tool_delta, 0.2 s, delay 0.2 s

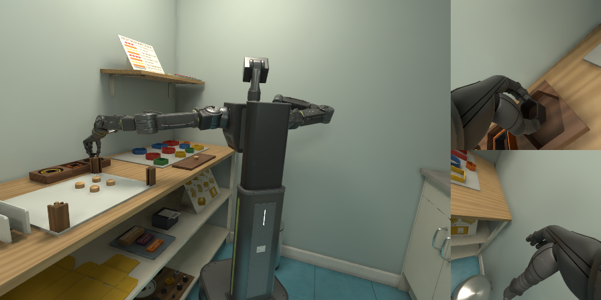R 297 180 1660, 0 100 0, -33 0 94, 81, tips 13 -10 103, 18 89 104, 3 90 105, -11 90 102, -24 88 86. L -675 333 1230, -2 100 0, 94 1 -35, 35, tips 13 -15 104, 20 -62 106, 6 -63 105, -9 -35 47, -18 -35 43. Base. Camera 406, 1 22 98, 100 -6 0

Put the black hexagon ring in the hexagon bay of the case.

R500500500500500500500 L502496523500500500485t501486498i499507499m500507498r500500500l500500500 B500500500
